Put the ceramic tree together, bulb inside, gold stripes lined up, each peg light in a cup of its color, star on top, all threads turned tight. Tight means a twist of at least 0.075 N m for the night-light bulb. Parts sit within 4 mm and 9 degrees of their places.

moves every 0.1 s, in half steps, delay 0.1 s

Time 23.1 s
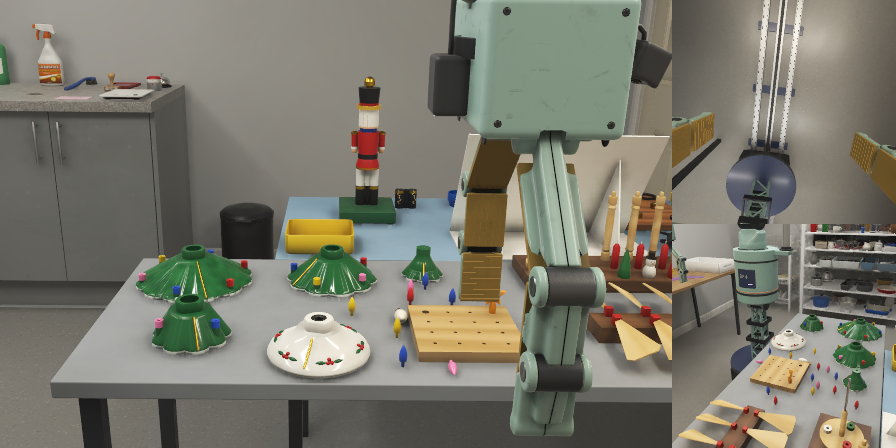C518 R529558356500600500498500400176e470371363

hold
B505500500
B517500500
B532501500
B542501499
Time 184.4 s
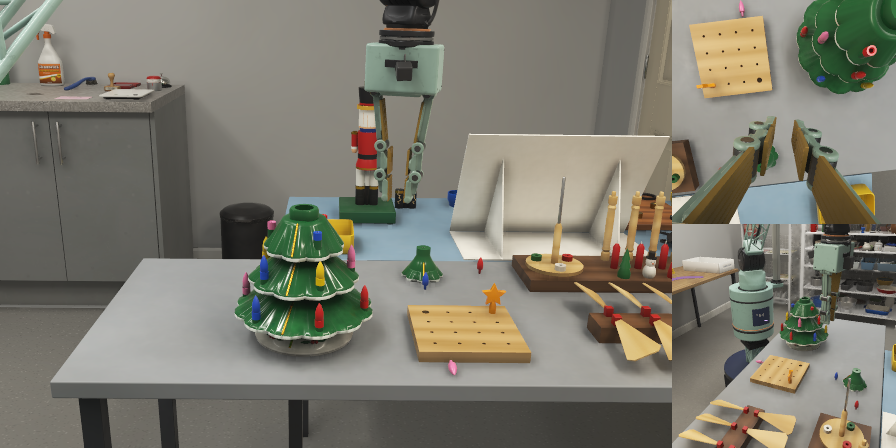C518 R531575537498600498403499526025e460433461

R563582553
R546588540
R533584526
R518572514
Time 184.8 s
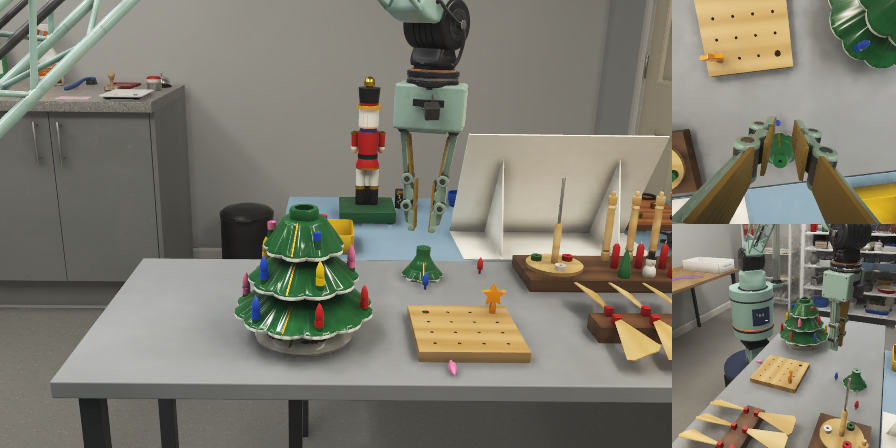C518 R543593547498600498403499526025e472450472

R510558508
R502540505
R501524503
R500510500
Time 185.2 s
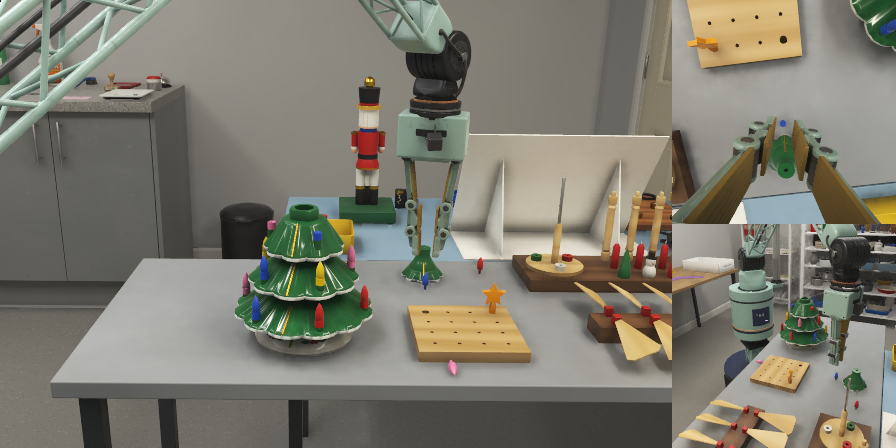C518 R545603548499600499403500526025e476457476

hold
hold
hold
R500518500
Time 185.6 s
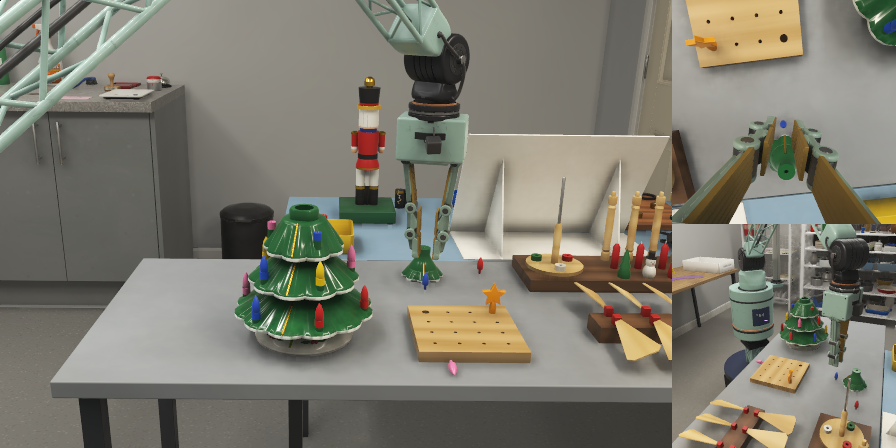C518 R545604548500600500403500526025e476457476

R500538500
R500554500
R500556500
R500546500
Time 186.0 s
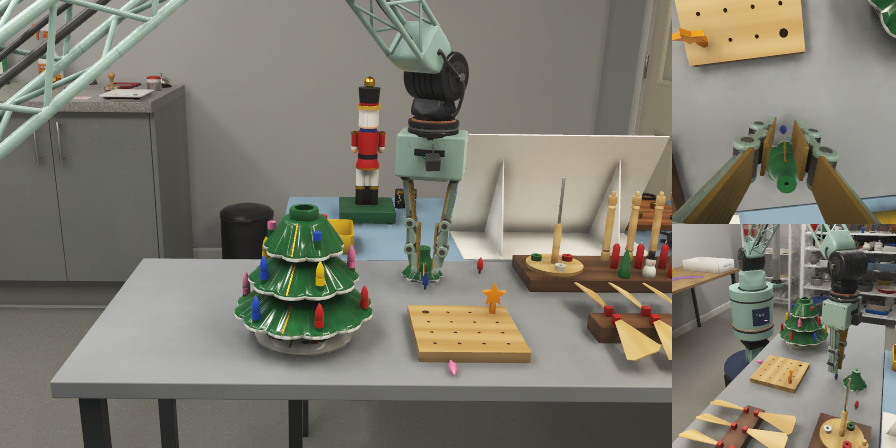C518 R545613548500600500403500526025e478461478

R501532498
R500514500
hold
hold
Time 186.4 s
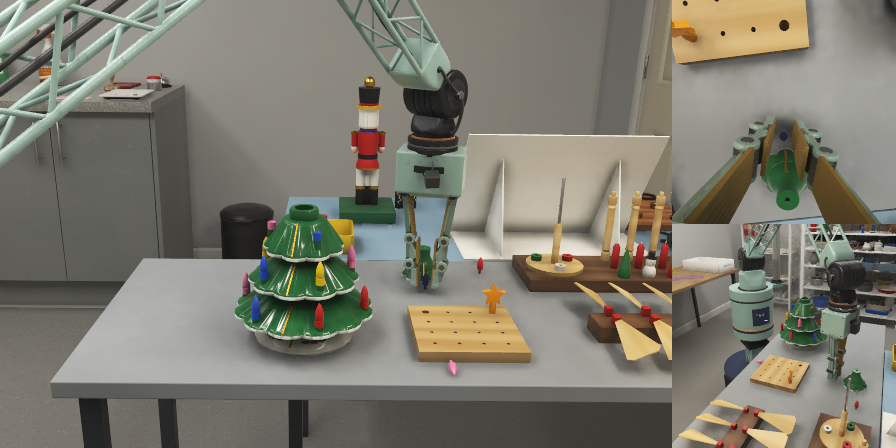C518 R545619548500600500403500526025e479464480

R501498498500500500475
hold
R500500500
hold
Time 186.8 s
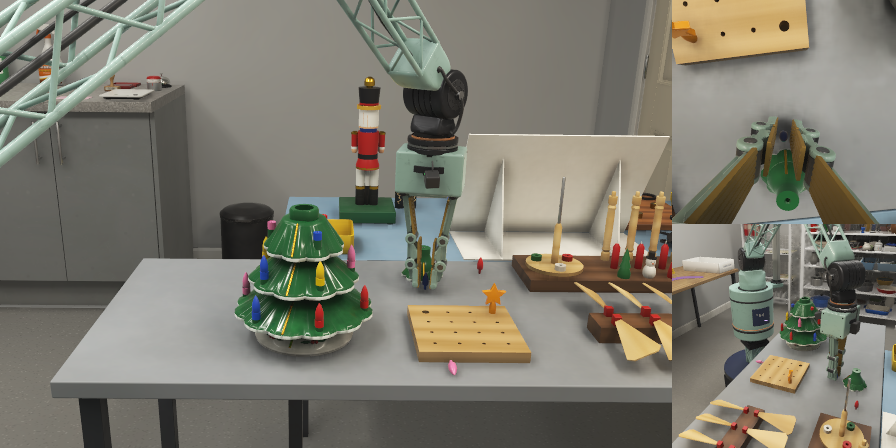C518 R545619548500600500403500526013e479464480

hold
hold
hold
hold
R494480493500498500500
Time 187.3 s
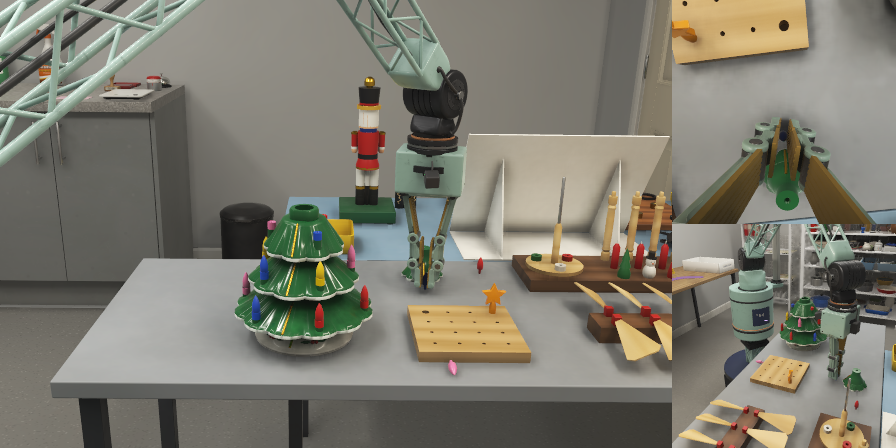C518 R545619548500600500403500526011e479464480

R487458484500494500500
R473434465500486500500
R459428447499478502500
R447426434499474502500
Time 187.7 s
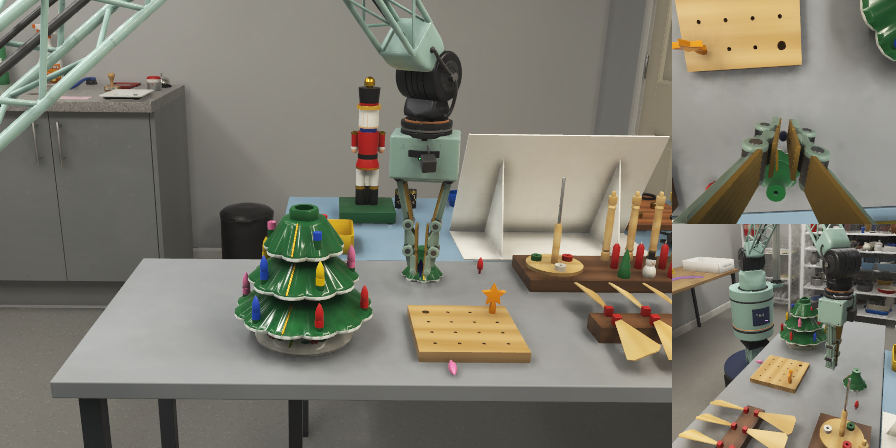C518 R540609543501600501402501518011e475456475

R442430429497472503500
R441436427496472505500
R439436426494472504500
R439438426494470504500
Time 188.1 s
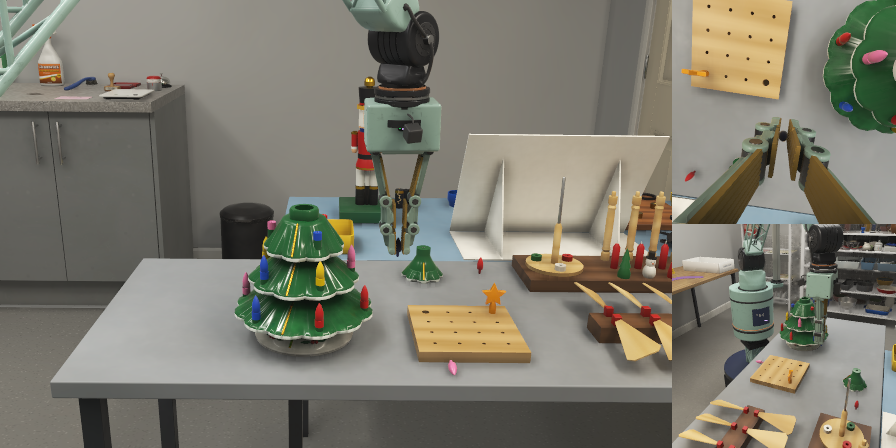C518 R528594527502600502400502497011e464436462

R440438424494470504500
R442438423496470505500
R442436425496470505500
R441438427494472504500
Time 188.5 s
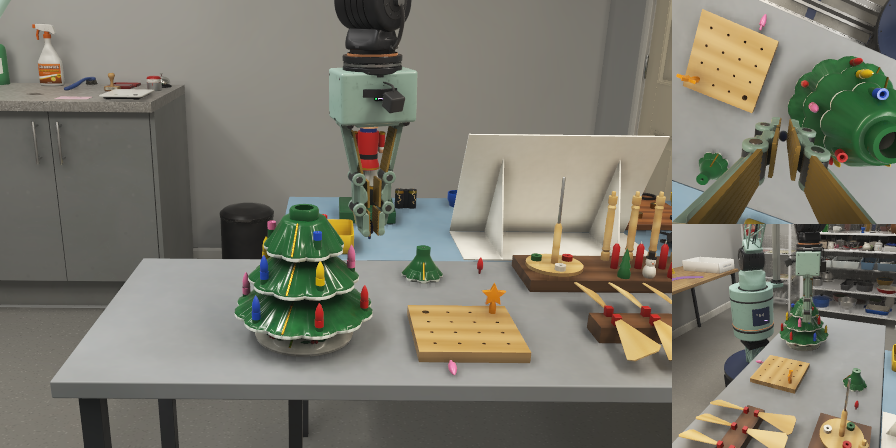C518 R514580510502600502404502474011e451420447

R443440428494472504500
R447444434496474505500
R454450443496478505500
R462462455496482505500
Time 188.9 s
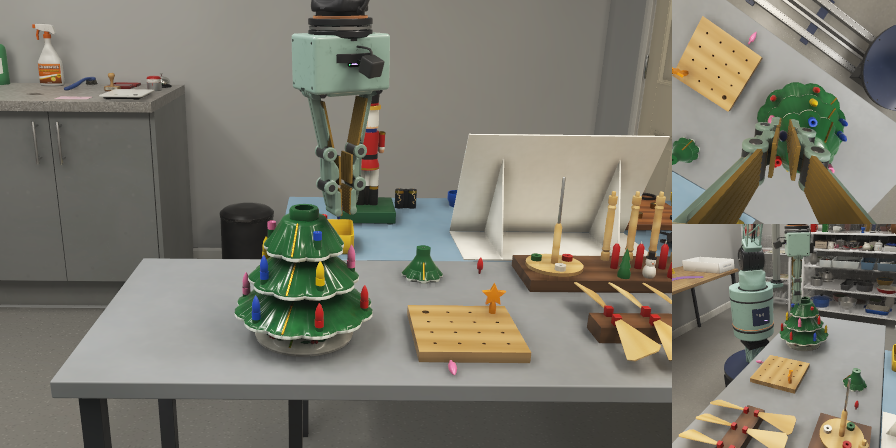C518 R502567495502600502411503454011e437408432

R471472465495486502500
R482480476497490503500
R489488485497494503500
hold
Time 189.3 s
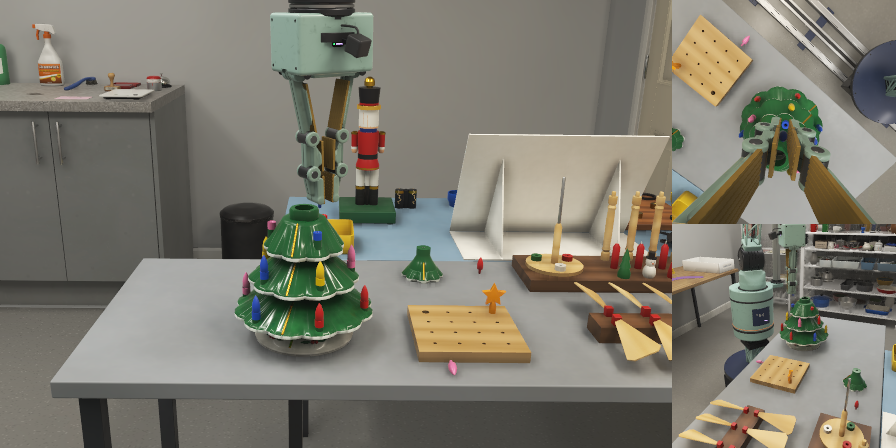C518 R496561488501600501416501446011e429403423

R500500500
hold
hold
R499518502
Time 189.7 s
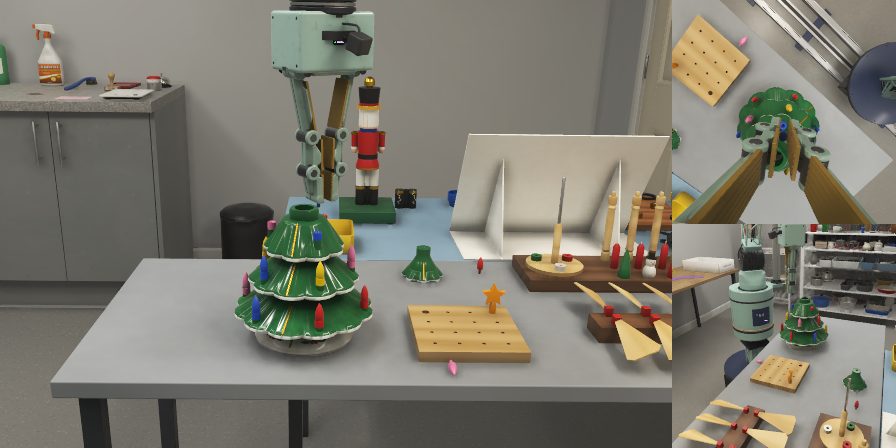C518 R496561488500600500416500446011e429403423

R497538503
R499548504
R499544502
R500534500
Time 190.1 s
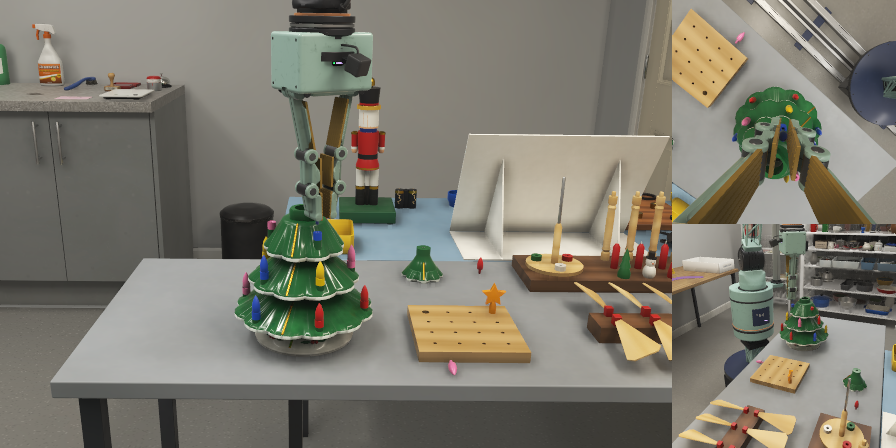C518 R496569488500600499416499446011e432405427

R498520499501500498511
R500508500
hold
hold
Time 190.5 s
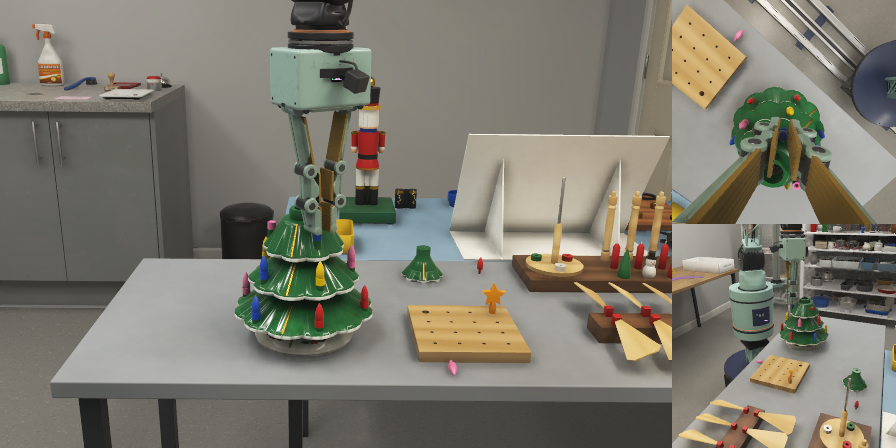C518 R496573488500600500416500446019e434406429

hold
hold
R500478500
R504456506500498500503
R529452529500494500500
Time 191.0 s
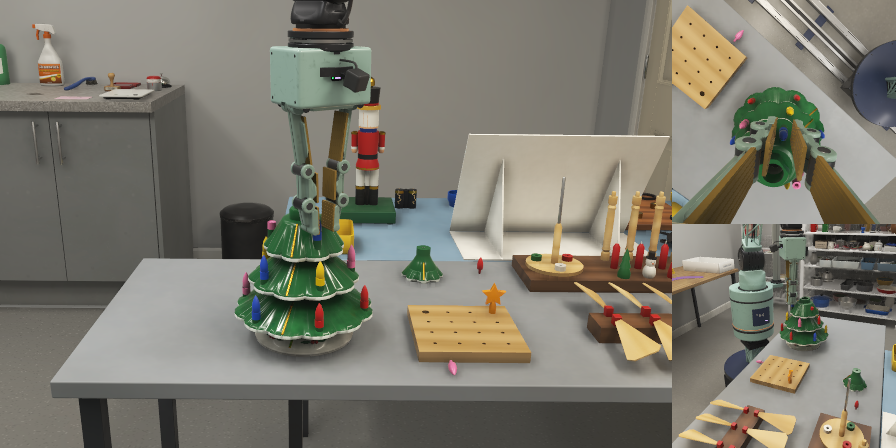C518 R496571488501600500416500446022e433406428

R559466558499492502500
R575488575499490502500
R580504581500488500500
R583514583500488500500
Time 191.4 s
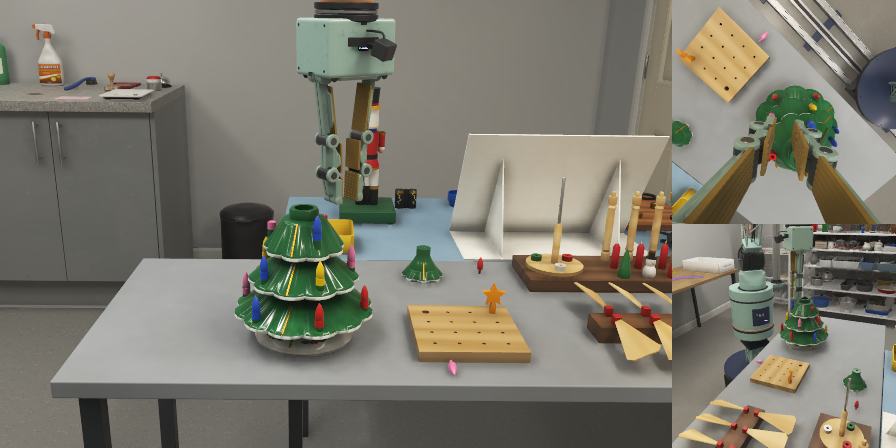C518 R506563499500600500419500441025e438409433

R583516583503488499500
R583516583503488497500
R583516583503488497500
R583520585503488497500
